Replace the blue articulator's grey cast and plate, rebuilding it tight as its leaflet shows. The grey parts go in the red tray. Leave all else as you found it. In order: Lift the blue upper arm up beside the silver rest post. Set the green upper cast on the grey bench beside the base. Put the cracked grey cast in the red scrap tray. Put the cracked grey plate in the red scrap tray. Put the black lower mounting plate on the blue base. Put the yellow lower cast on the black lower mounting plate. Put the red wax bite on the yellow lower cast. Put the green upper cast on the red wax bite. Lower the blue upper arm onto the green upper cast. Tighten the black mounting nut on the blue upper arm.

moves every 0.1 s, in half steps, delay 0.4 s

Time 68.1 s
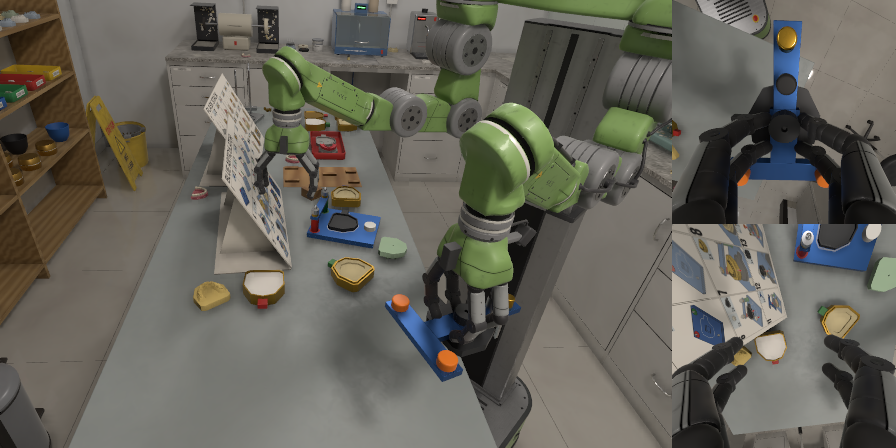C533 R480619469500600500600500493091t518447647i518553647m482554647r482446647e544583504 L549608359500600500542500409025t518521646i518479645m482479645r482521645e601573410

B503502504
B502501502
hold
B502501501
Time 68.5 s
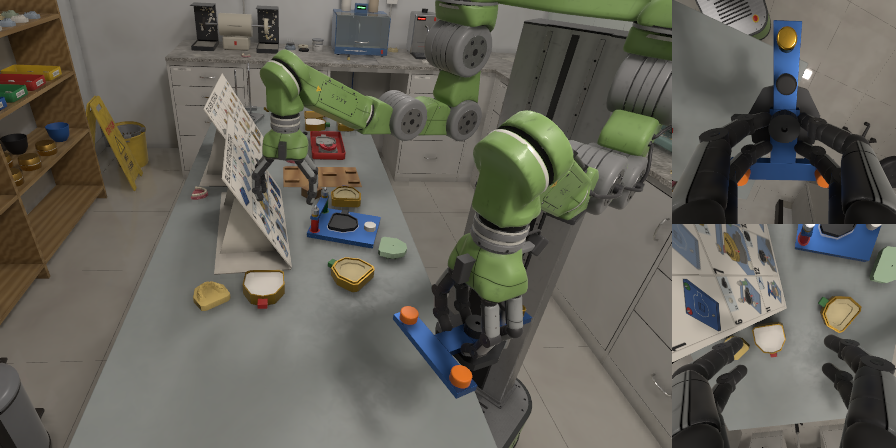C533 R480619464500600500600500495091t518447647i518553647m482554647r482446647e543583500 L550608355500600500544500410025t518521646i518479645m482479645r482521645e602573406

B503502503
B505503506
B506504507
B507504508
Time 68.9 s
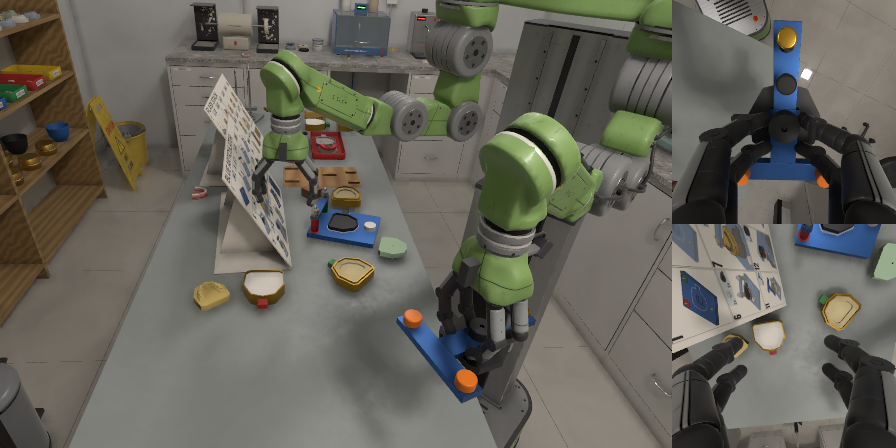C533 R480619463500600500600500495091t518447647i518553647m482554647r482446647e543583499 L551608355500600500544500410025t518521646i518479645m482479645r482521645e602573406

B508505509
B509505510
B509506510
B509505510
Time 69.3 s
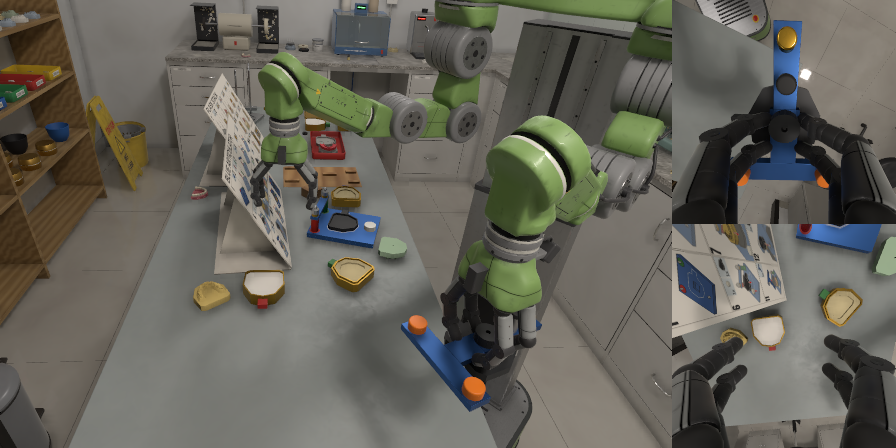C533 R480619458500600500600500497091t518447647i518553647m482554647r482446647e542583494 L553608350500600500546500411025t518521646i518479645m482479645r482521645e603573402

B508505509
B508505509
B507504508
B506503507
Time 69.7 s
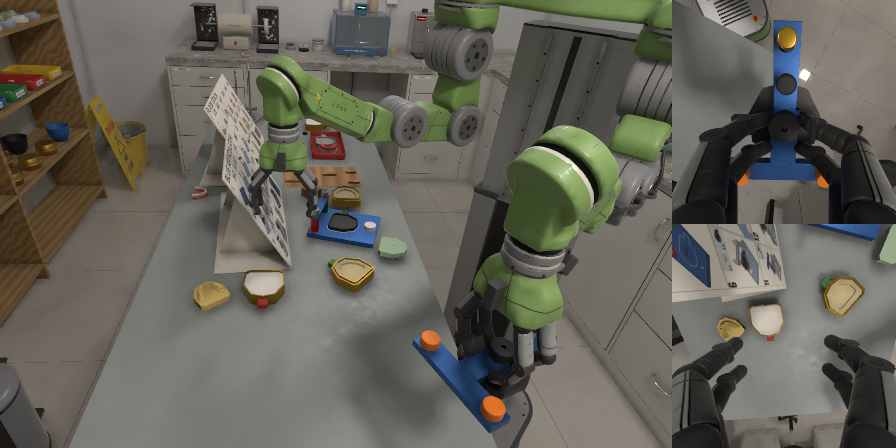C533 R480619449500600500600500500091t518447647i518553647m482554647r482446647e541583488 L556608344500600500548500412025t518521646i518479645m482479645r482521645e605573398

B504502504
B502502502
hold
hold
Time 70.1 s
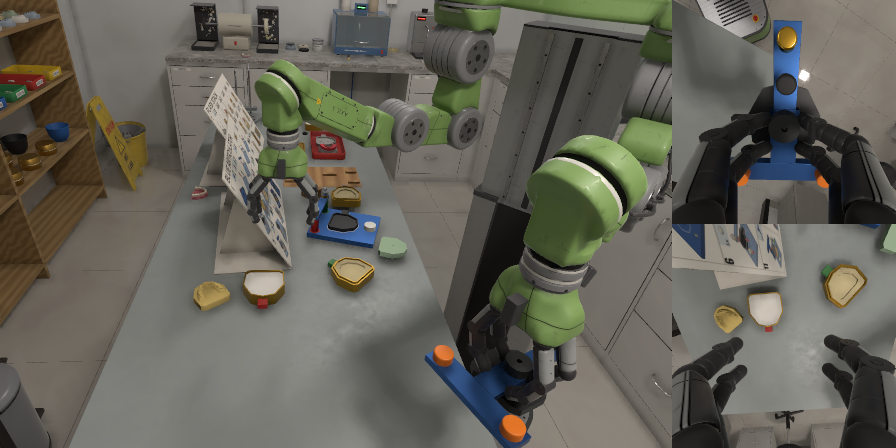C533 R480619442500600500600500502091t518447647i518553647m482554647r482446647e541583483 L559608339500600500550500414025t518521646i518479645m482479645r482521645e607573394

hold
hold
hold
R492504494500496500500
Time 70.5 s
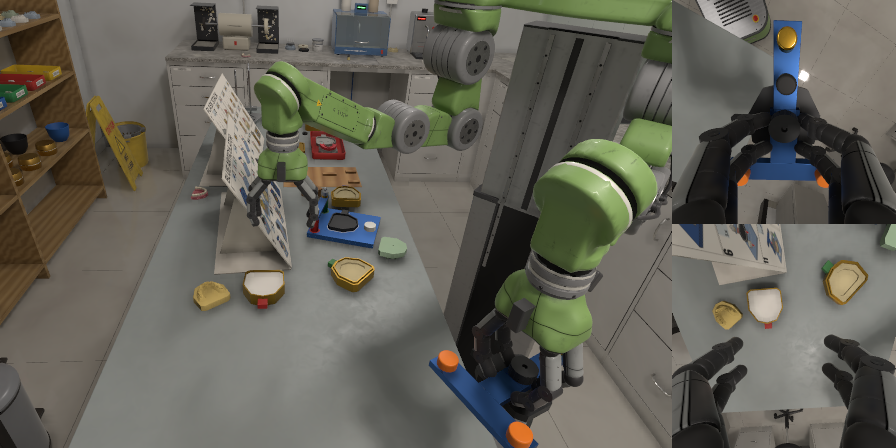C533 R481619442500600500600500503091t518447647i518553647m482554647r482446647e541583482 L560608339500600500551500414025t518521646i518479645m482479645r482521645e607573393

R480510486500490500500
R460522474500482500500
R444532467500474500500e448506466
R428540465499468501500e441504464 Le497496497
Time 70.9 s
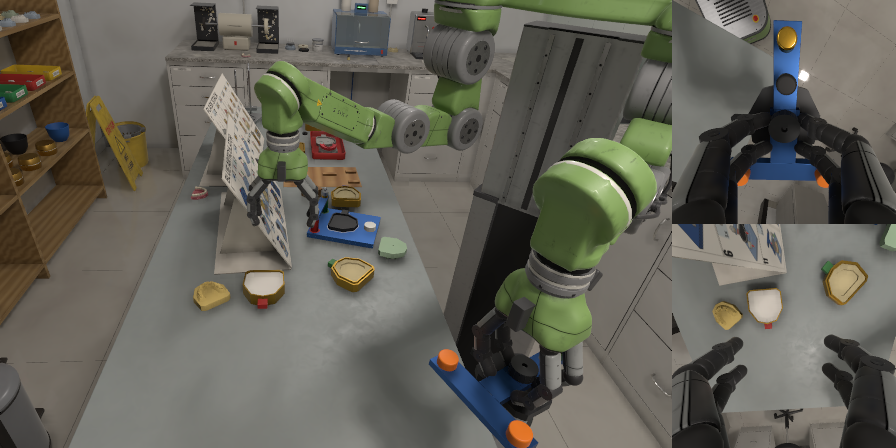C533 R480619441500600500600500503091t518447647i518553647m482554647r482446647e540583481 L559608339500600500551500414025t518521646i518479645m482479645r482521645e607573393

R420544470497464503500
R416546484498462504500
R418544501498462504500
R420544521498462504500
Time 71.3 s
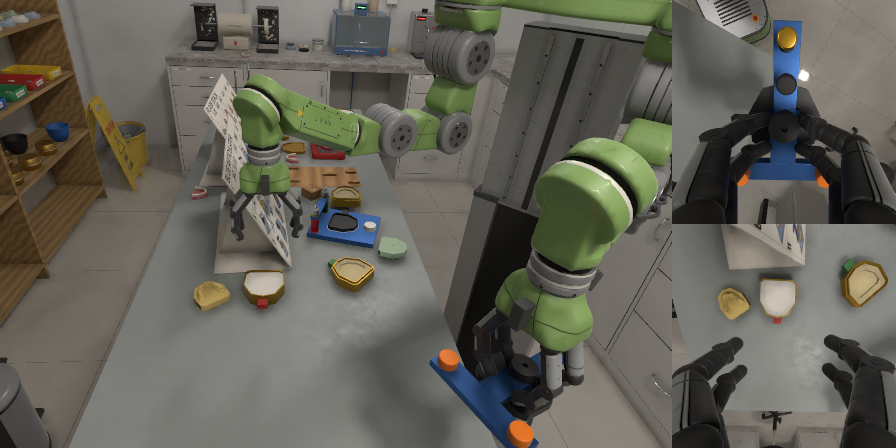C533 R467627434502600501597498523091t518447647i518553647m482554647r482446647e530584475 L559608339500600500551500414025t518521646i518479645m482479645r482521645e607573393

R421546538497464503500
R432558547497468503500
R446572545498474504500
R466582533498482504500
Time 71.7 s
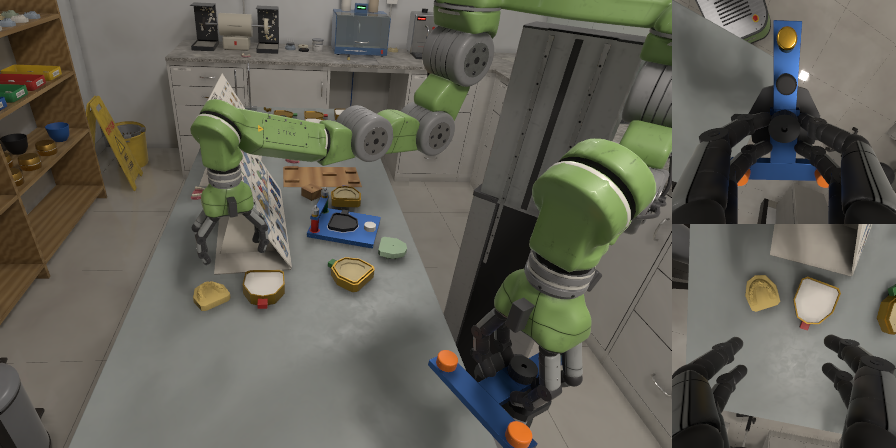C533 R451635434501600501589498546090t518447647i518553647m482554647r482446647e517584471 L559608338500600500551500414025t518521646i518479645m482479645r482521645e607573394

R482582519
R495564510500496503500
R501542504
R504520502
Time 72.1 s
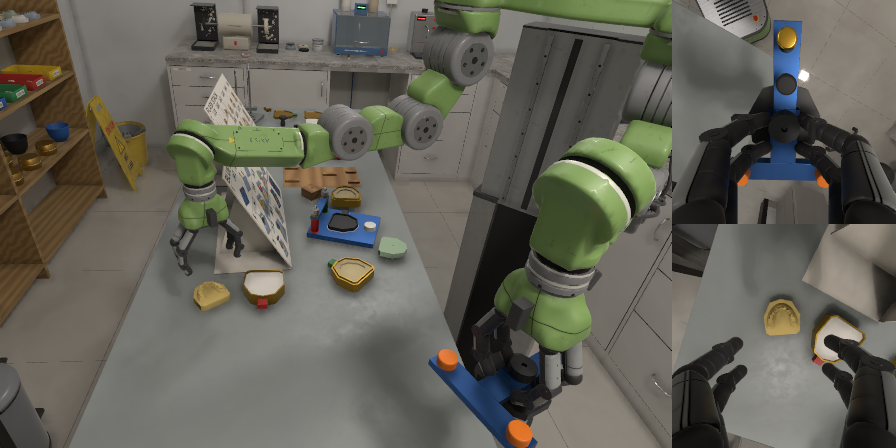C533 R439650442501600500579499562090t518447647i518553647m482554647r482446647e509586474 L559608339500600500551500414025t518521646i518479645m482479645r482521645e607573394

hold
hold
hold
hold
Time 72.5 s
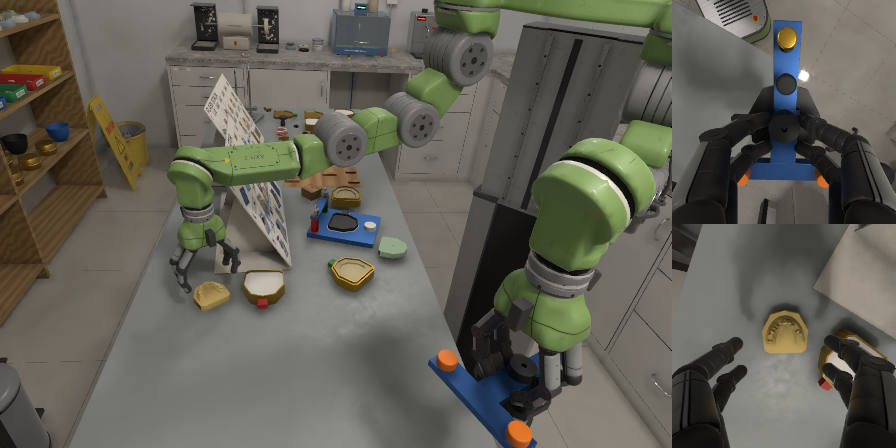C533 R438660443500600500578499563090t518447647i518553647m482554647r482446647e509589474 L559608339500600500551500414025t518521646i518479645m482479645r482521645e607573394

hold
hold
R506496500
hold
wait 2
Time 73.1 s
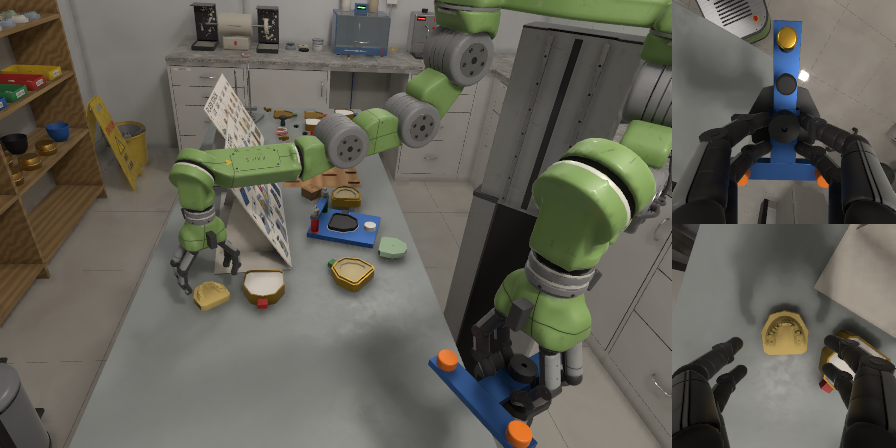C533 R438660443500600500578500563090t518447647i518553647m482554647r482446647e509590474 L559608339500600500551500414025t518521646i518479645m482479645r482521645e607573394

R506510500t500502500i500499500m500498500r500503500
R508524500t500504500i500497500m500496500r500504500
R508544500500502500500t500500499i500500499m500499500r500501500
R506556500t500504500i500494500m500493500r500507500
R504550502t500500499i500499500m500498500r500501500
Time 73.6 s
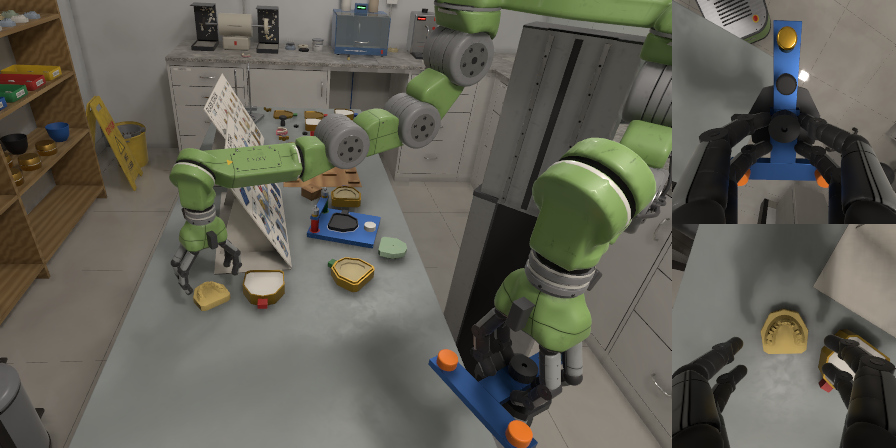C533 R439660442500600500578500563090t518447647i518553647m482554647r482446647e509590474 L559608339500600500551500414025t518521646i518479645m482479645r482521645e607573394

R503534500t500502500i500495500m500496500r500505500
R504514502t500508500i500487500m500488500r500512500
Rt500500501i500501500m500501500r500499500 Lt500476489m500534484
R504498502t500499500i500504500
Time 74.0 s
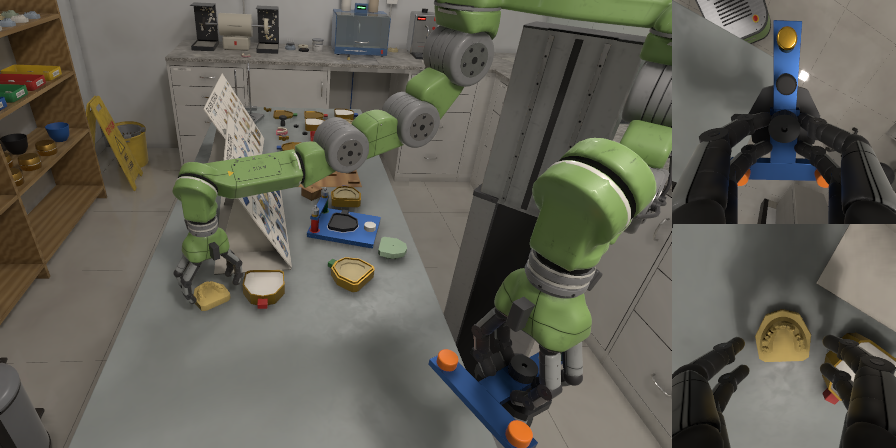C533 R439670442501600501578499562084t518450647i518550647m482550647r482451647e508593473 L559608339500600500551500414025t518521646i518479645m482479645r482521645e607573394

Rt500496500i500507500r500493500
Ri500503500
Rt500503500i500498500m500497500r500503500
Rt500510500i500491500m500491500r500510500
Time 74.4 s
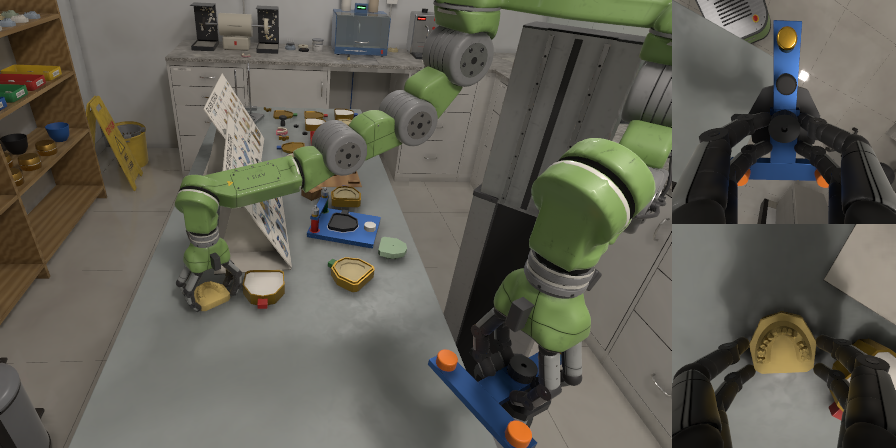C533 R439673442500600500578499562077t518453647i518545647m482544647r482455647e508593473 L559608339500600500551500414025t518521646i518479645m482479645r482520645e607573394

Rt500512500i500489500m500489500r500512500
Rt500500499i500499500m500499500r500501500
Rt500503500i500493500m500494500r500504500
Rt500509499i500485498m500486498r500512498
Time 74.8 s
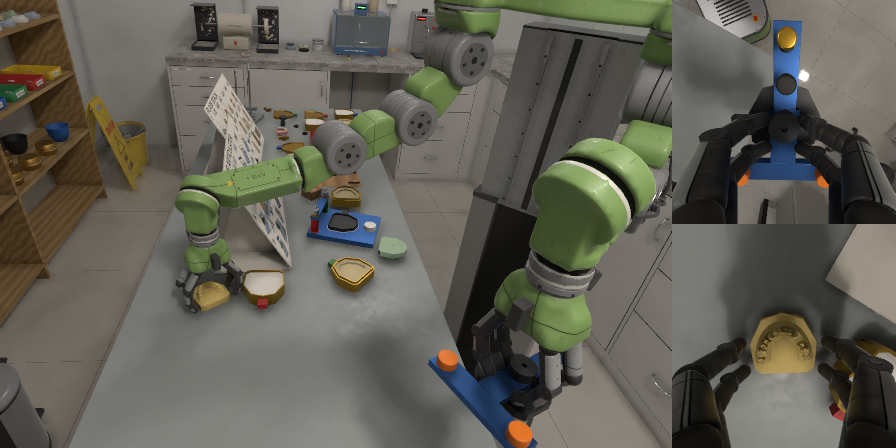C533 R439674442500600500578500562077t518454647i518547647m482546647r482454647e508593473 L559608339500600500551500414025t518521646i518479645m482479645r482520645e607573394

R504494502t500514499i500480497m500481497r500519497
R504480502i500482498
R504460502m500484498
R503430500
R507406499500502500500
R522394488500510500500
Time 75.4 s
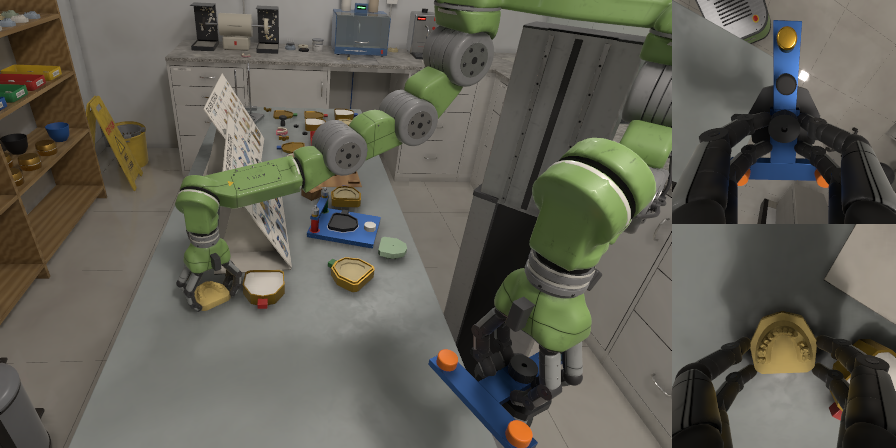C533 R439673442500600500578499562071t518456647i518543647m482541646r482459646e509593473 L559608339500600500551500414025t518521646i518479645m482479645r482520645e607573394

R542400475500520500500
R562426464500530500500
R573452456500538497500
R580472455500540497500
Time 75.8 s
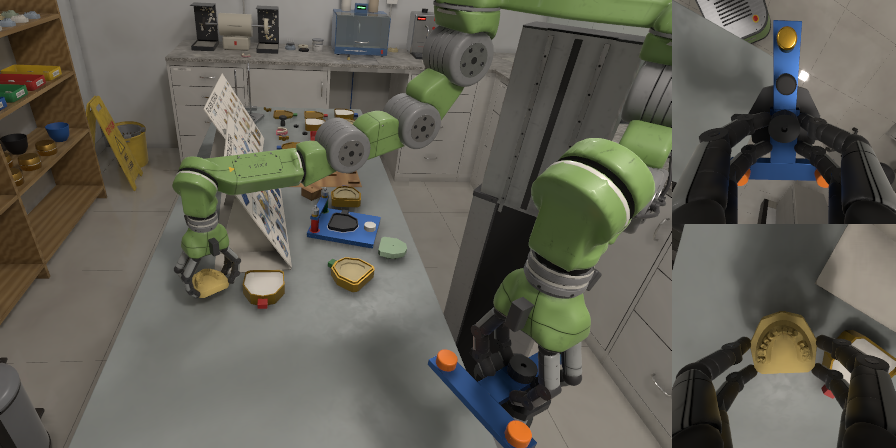C533 R440659442500600500579500561071t519456647i518543647m482541646r482459646e512591474 L559608339500600500551500414025t518521646i518479645m482479645r482520645e607572394

R580480458501542499500
R580484466501542499500
R581484473500542497500
R583482482500540497500
